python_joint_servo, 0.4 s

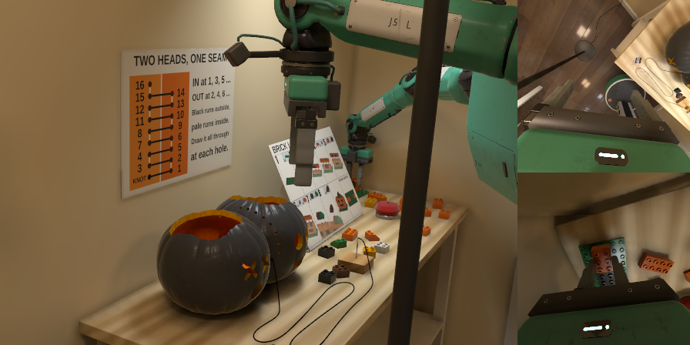R joints 51 85 -106 34 -42 60 -119, 246 -944 804, 0 0 -100, -82 57 0, 30. L joints 118 63 -106 97 104 -98 33, 566 419 1163, 0 0 -100, 0 -100 0, 110. Torso joints 667. Base. Camera 636 1219 1345, -2 -97 -24, -100 1 5
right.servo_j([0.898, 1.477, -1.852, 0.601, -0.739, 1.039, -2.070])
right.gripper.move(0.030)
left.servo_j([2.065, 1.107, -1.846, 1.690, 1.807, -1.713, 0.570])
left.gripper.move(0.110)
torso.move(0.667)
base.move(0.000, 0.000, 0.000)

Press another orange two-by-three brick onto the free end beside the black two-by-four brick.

right.servo_j([0.898, 1.479, -1.850, 0.603, -0.743, 1.039, -2.068])
right.gripper.move(0.020)
left.servo_j([2.066, 1.107, -1.846, 1.690, 1.807, -1.714, 0.570])
